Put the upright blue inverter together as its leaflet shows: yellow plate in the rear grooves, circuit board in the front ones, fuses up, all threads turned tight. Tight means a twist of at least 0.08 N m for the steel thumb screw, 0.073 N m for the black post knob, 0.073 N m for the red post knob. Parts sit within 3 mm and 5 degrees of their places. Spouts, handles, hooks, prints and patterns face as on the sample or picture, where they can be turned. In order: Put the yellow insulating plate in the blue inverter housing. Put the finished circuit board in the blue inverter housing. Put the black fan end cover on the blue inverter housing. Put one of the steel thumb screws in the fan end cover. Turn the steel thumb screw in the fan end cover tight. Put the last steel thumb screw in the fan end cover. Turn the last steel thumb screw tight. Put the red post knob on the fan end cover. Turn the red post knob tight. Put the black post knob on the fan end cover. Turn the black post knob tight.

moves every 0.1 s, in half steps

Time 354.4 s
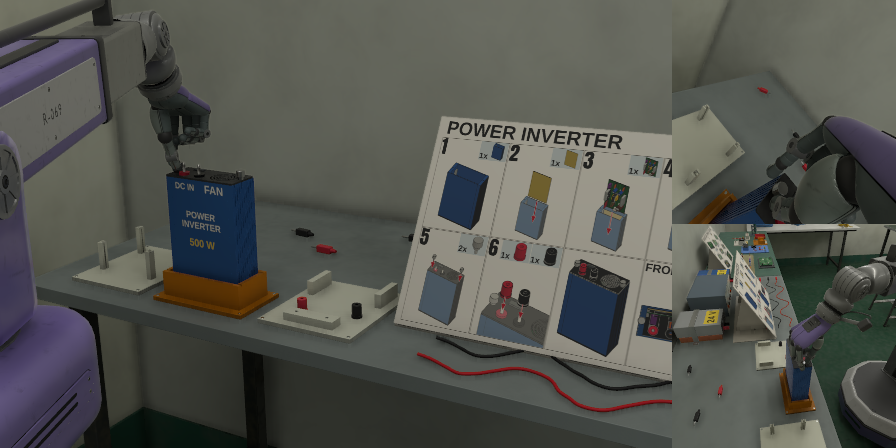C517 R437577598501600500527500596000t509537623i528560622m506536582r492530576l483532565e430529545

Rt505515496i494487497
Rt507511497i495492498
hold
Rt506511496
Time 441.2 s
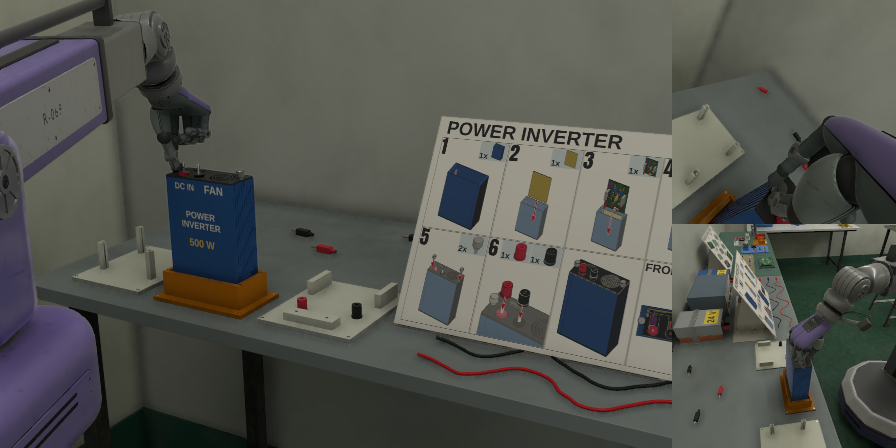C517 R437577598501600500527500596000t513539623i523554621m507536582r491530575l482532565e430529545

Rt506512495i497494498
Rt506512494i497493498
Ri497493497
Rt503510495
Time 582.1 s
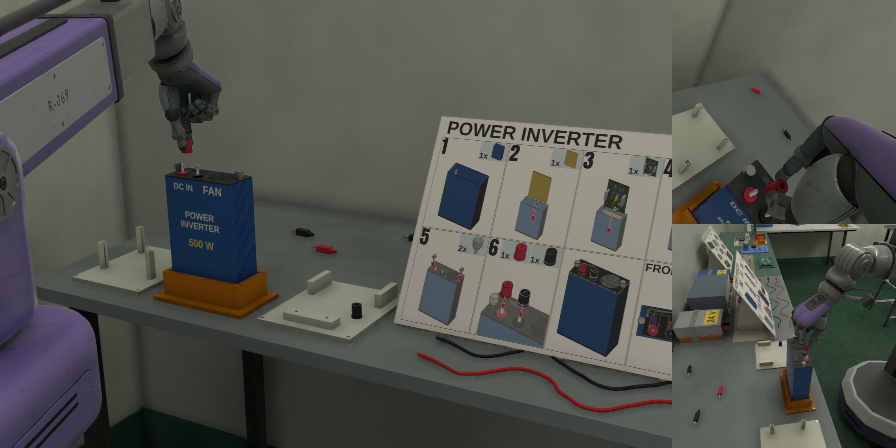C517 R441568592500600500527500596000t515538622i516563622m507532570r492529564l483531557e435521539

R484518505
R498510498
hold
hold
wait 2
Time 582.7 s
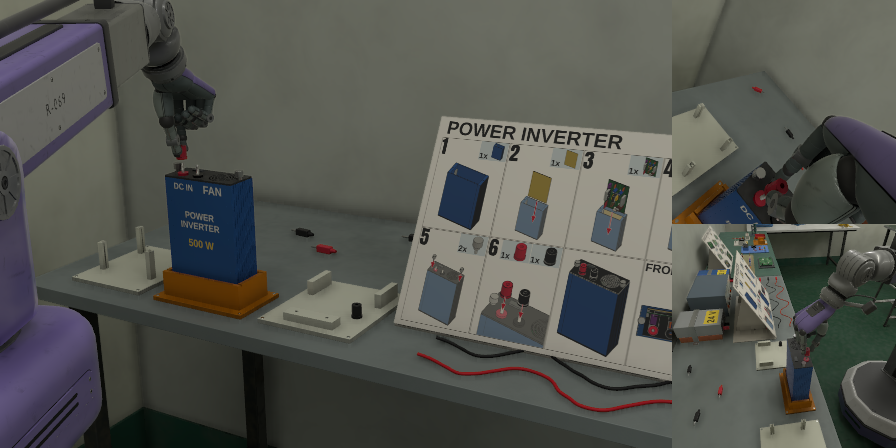C517 R440570592500600500527500596000t515538622i516563622m507532570r492529564l483531557e433523540

Rt503514495i501492498
hold
hold
R504498498
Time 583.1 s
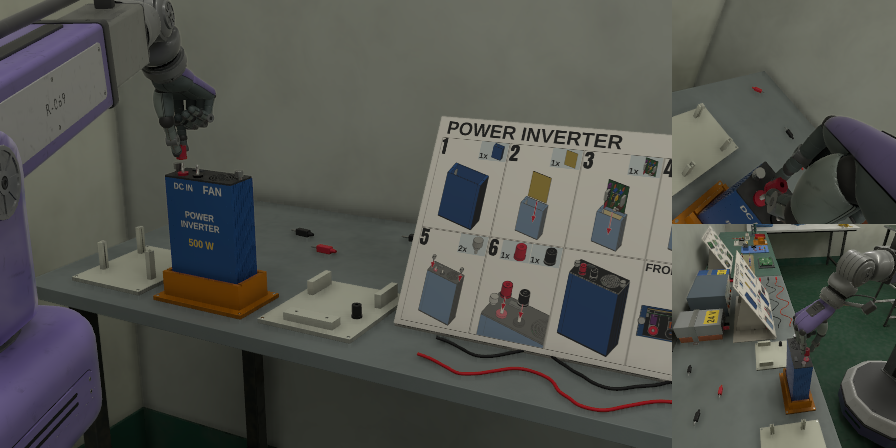C517 R440570592500600500527500596000t517539622i516563622m507532570r492529564l483531557e433523540

hold
hold
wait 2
R502500496
R502502494
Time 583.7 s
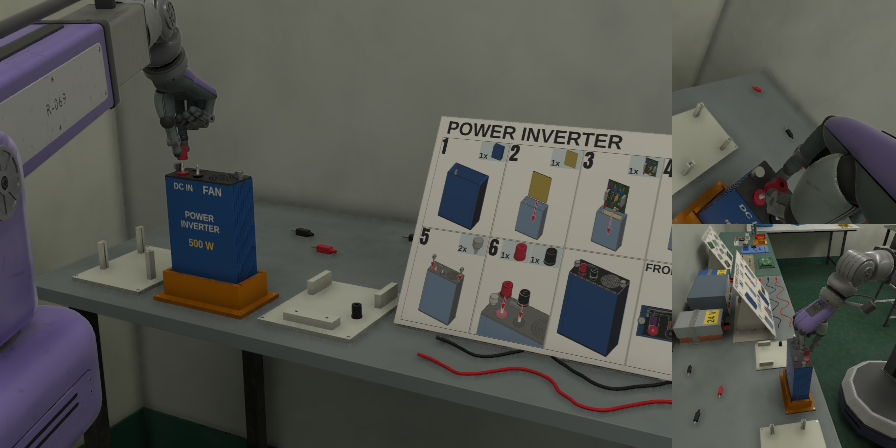C517 R440570592500600500527500596000t517539622i516563622m507532570r492529564l483531557e433523539

R502504496
R502506498t501512495i501490498
R502508498
R500510498
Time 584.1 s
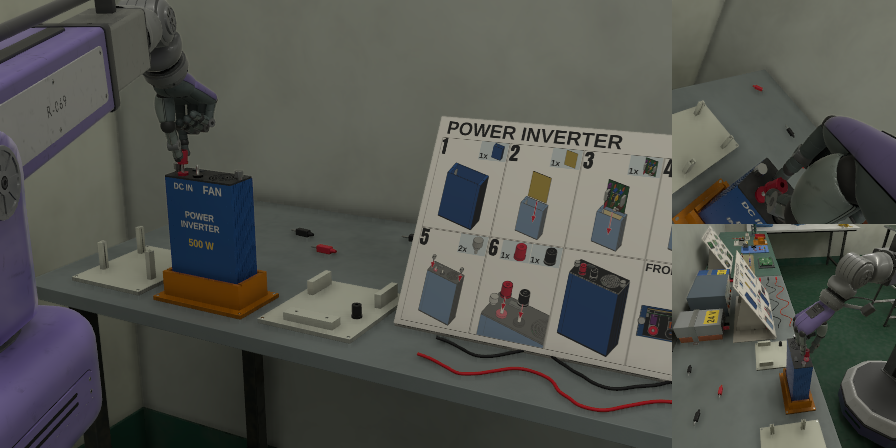C517 R440572592500600500527500596000t517539622i516563622m507532570r492529564l483531557e433524539

R500510498
R500510498
R502510498
R502510498
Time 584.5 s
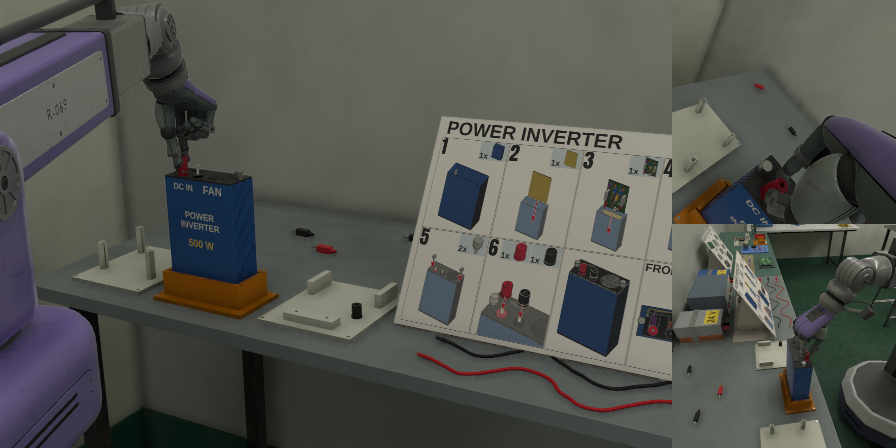C517 R440574592500600500527500596000t517538622i516563622m507532570r492529564l483531557e433526539

R502506498t500513495
R502498498
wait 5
Rt501513495i502487497m500500501r500500501
Rt500502499i500497500m500500502r500500502l500500502
Rt500495500i500505501m500501504r500500503l500500503
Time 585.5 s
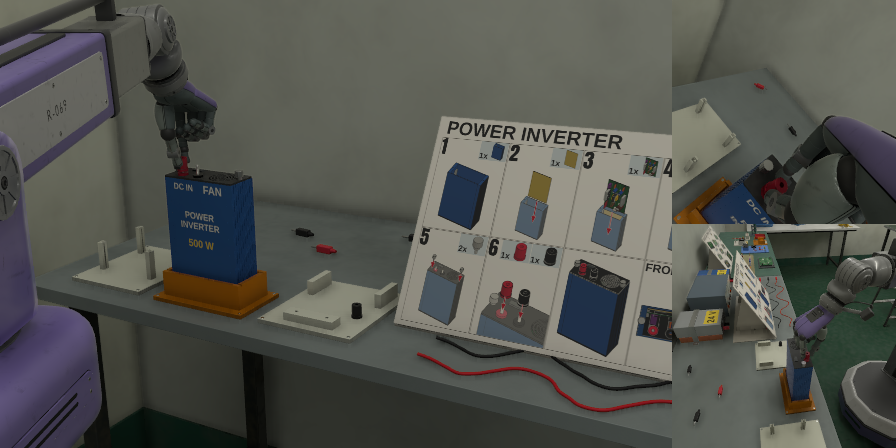C517 R440574592500600500527500596000t517537622i516564622m507532572r492529566l483531558e433527539

Rt498496500i502505501m500501504r500501504l500500503
Rt493498500i506502501m500501504r500501504l500500503
Rt489502500i510498500m500501503l500500503
Rt489505500i510495500m500501503r500500502
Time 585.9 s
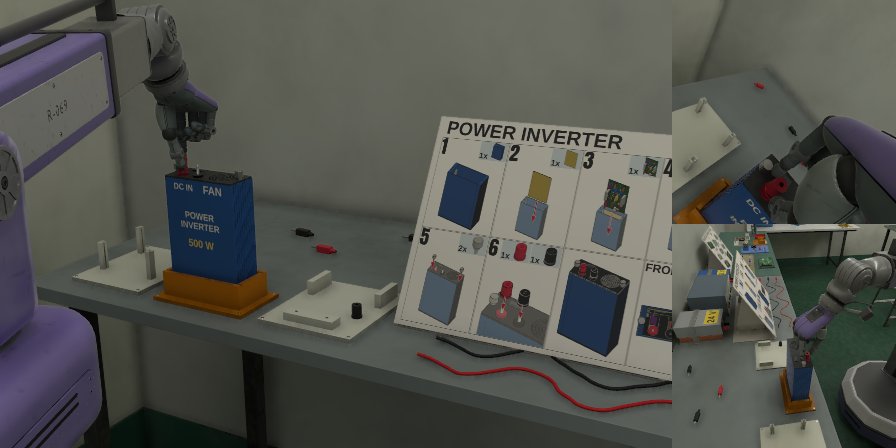C517 R440575592500600500527500596000t508536622i524566623m507533577r492530570l482531562e433527539

Rt494506500i505494499r500500502l500501502
Rt502509499i499491498m500500502
Rt508514497i495487497r500500502
Rt510516496i495487497m500499502l500500501
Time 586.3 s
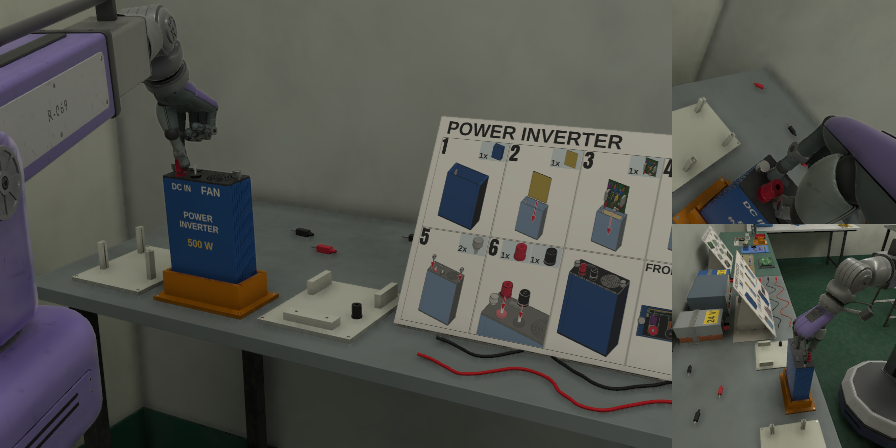C517 R440575592500600500527500596000t507539623i524558622m507535578r492530572l482532563e433527539

Rt510511497i497492498
Rt510512496l500500501
Ri497493498m499499502
Rt510513495r499501501
Rt511514494i497492497
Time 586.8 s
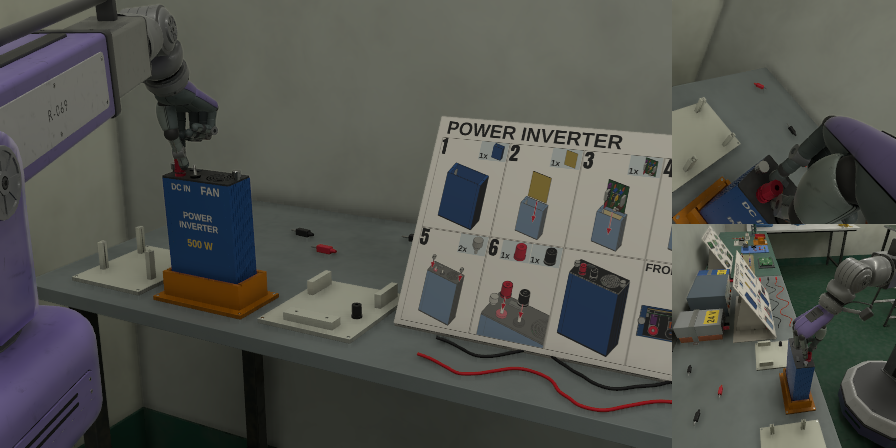C517 R440575592500600500527500596000t509538623i522558622m506535578r492530573l482532564e433527539

Ri497492497m500500503
Rt511514494i497491497l500500501
Rt510514494
hold
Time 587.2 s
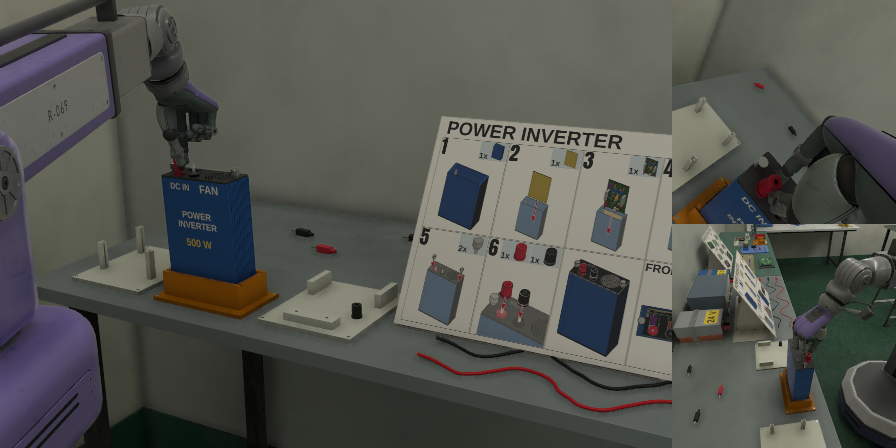C517 R440575592500600500527500596000t515540622i517560622m506535580r492531574l482532565e433527539

Rt503497500i499505501
Rt502493500i499508501
Rt500493500
Rt496496500i504503501
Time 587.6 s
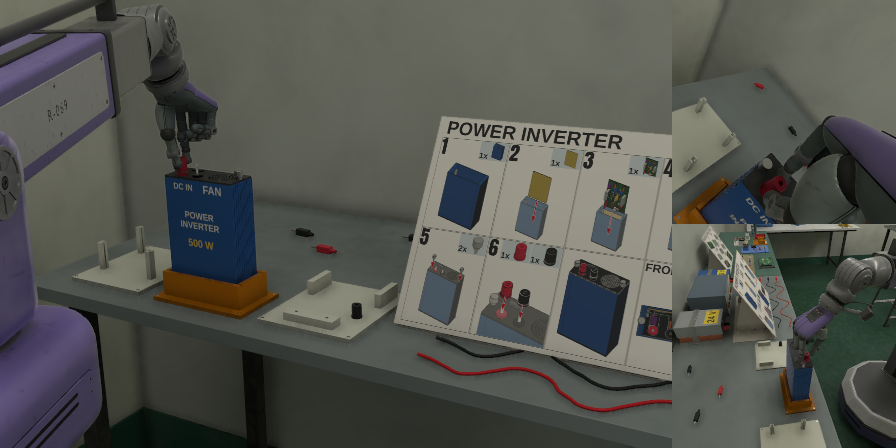C517 R440575592500600500527500596001t518535621i515567623m506535581r492531574l482532565e433527539

Rt490501500i509499500
Rt488505500i512496500
Rt491506500i508494499
Rt498508500i502492499
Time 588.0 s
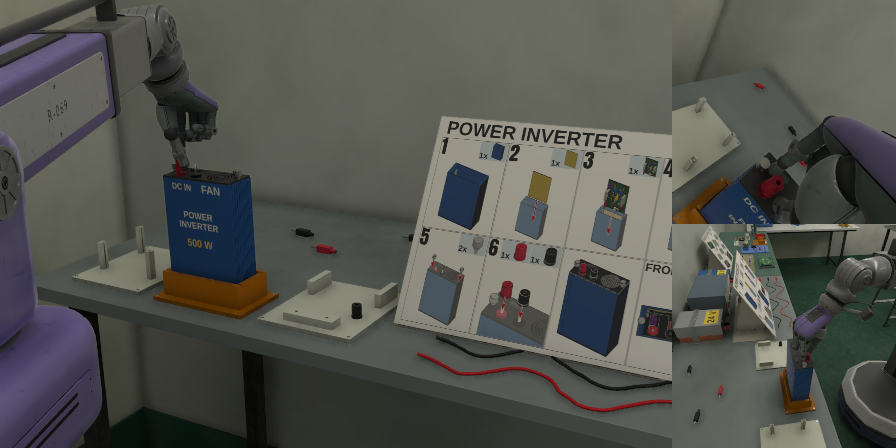C517 R440575592500600500527500596000t506537622i527564623m506535581r492531574l482532565e433527539

Rt506512498i497489498
Rt510516496i495486496
Rt510512497i496492498
Ri497493498
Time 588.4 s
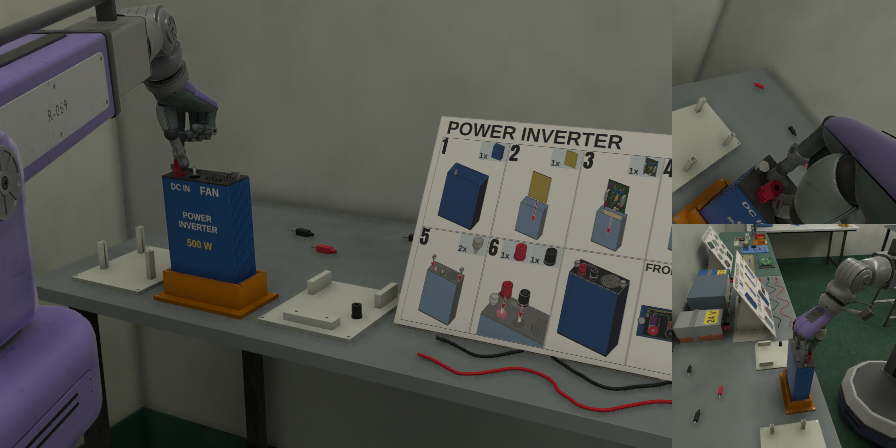C517 R440575592500600500527500596000t508539623i524557622m506536581r492531574l482532565e433527539

Rt510512496i497493498
Rt510512495i497493498
Rt510513494i496492497
Rt511514494
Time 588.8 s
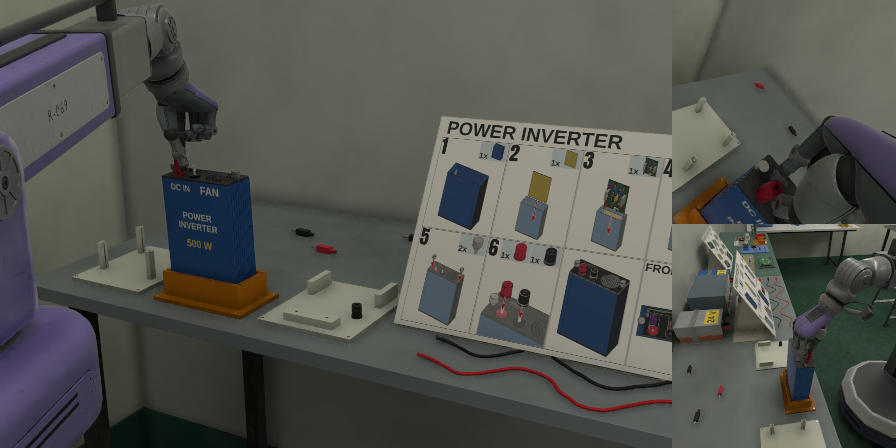C517 R440575592500600500527500596000t509539622i521558622m507536581r492531574l482532565e433527539

Ri497491497
hold
Rt510514494
Rt505499500i499504501
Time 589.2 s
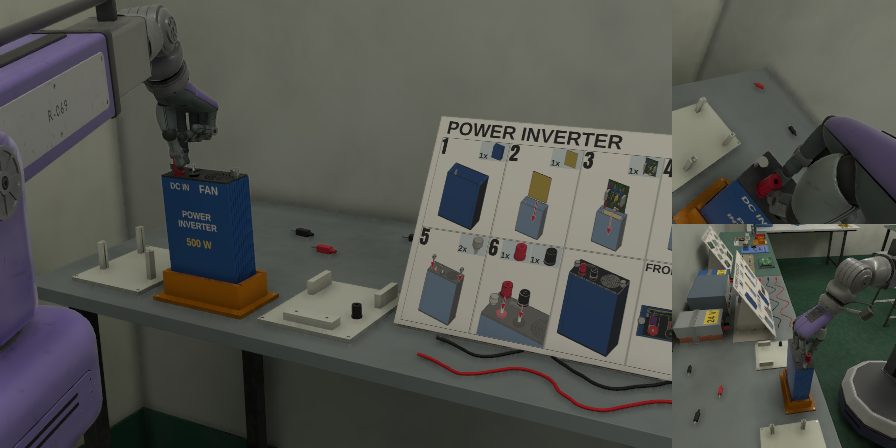C517 R440575592500600500527500596000t516540622i516560622m506535581r492531574l482532565e433527539

Rt503495500i499507501
Rt501494500i499507501
Rt497496500i502504501
Rt492499500i508500501
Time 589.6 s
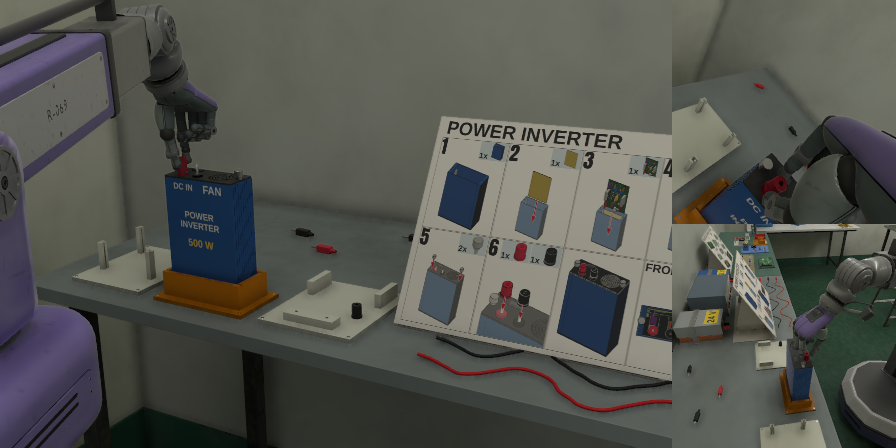C517 R440575592500600500527500596001t517535622i516567623m506535581r492531574l482532565e433527539

Rt488503500i511497500
Rt489505500i510495500
Rt495507500i504494499
Rt503510498i499490498
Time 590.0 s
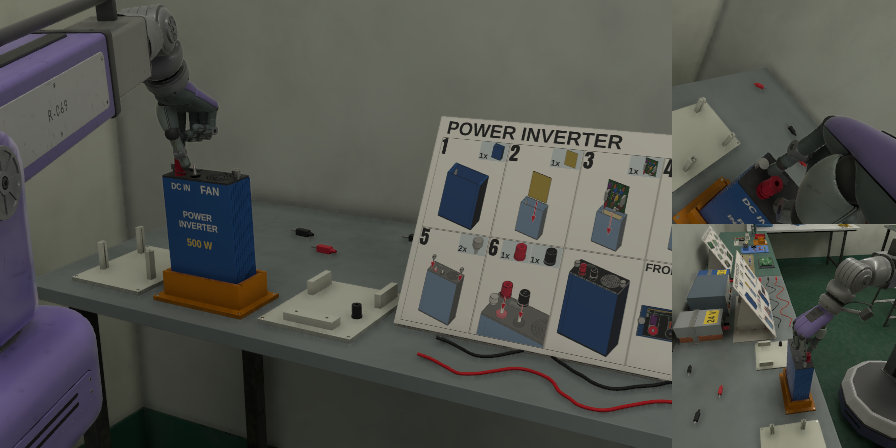C517 R440575592500600500527500596000t505537623i527563623m506535581r492531574l482532565e433527539

Rt509515497i496487497
Rt511513497i495490497
hold
Rt509511496
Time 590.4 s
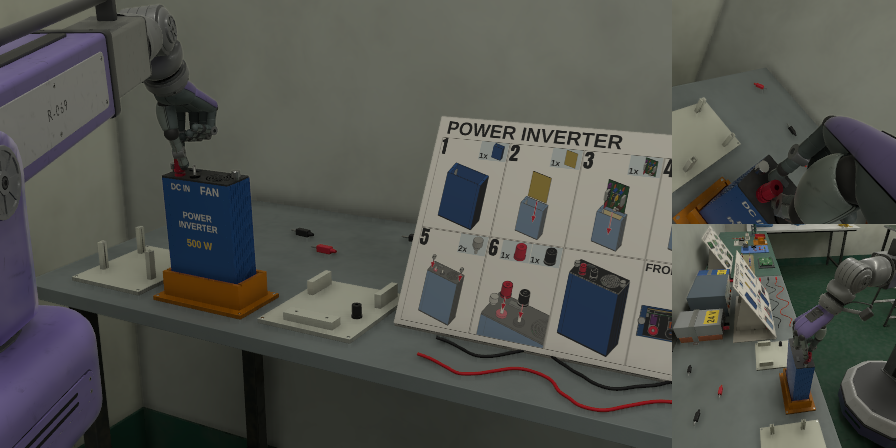C517 R440575592500600500527500596000t509539623i523557622m506536581r492531574l482532565e433527539

Rt510512495i498493498
Rt510513495i497493498
Rt511513494i497492497
Rt511514494i497491497
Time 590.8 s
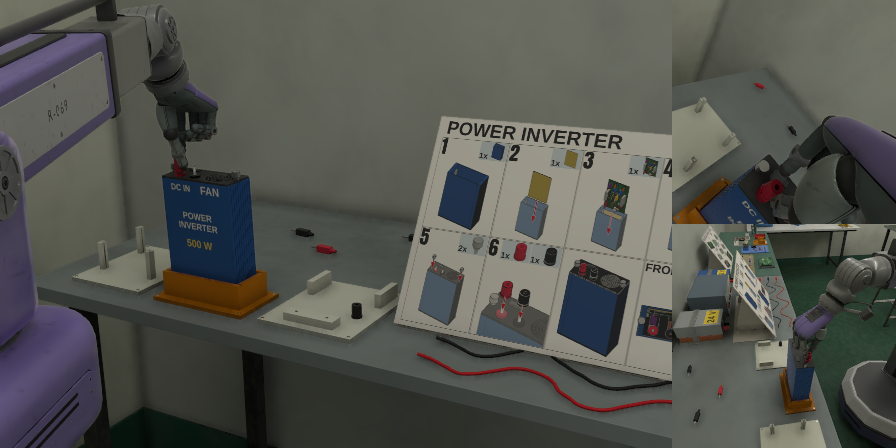C517 R440575592500600500527500596000t510538622i520559622m507536581r492531574l482532565e433527539

Ri498490497
hold
Rt505500499i498503500
Rt504498500i498505501
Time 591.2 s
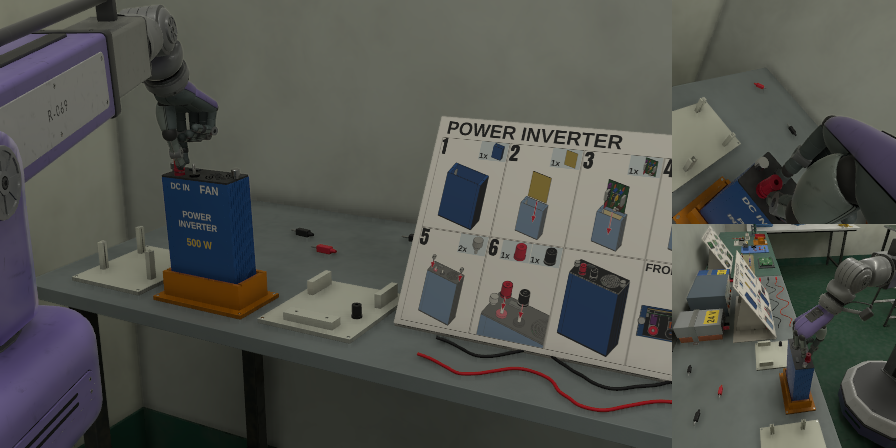C517 R440575592500600500527500596000t515538622i517561622m506535581r492531574l482532565e433527539

Rt504495500i499506501
Rt501496500
Rt495498500i505501501
Rt489502500i510498501
